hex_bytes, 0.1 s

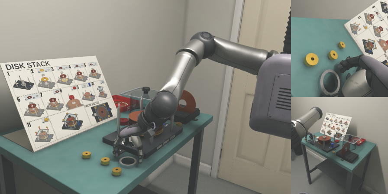R -33 363 630, 0 100 -1, -90 0 43, 64, tips 13 1 104, 20 78 105, 5 78 105, -8 34 55. Base. Camera 388, 1 27 96, 100 -5 0

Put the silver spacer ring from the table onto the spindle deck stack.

7FD7F880A80080080034B800800800800800800800800800800800800800800800
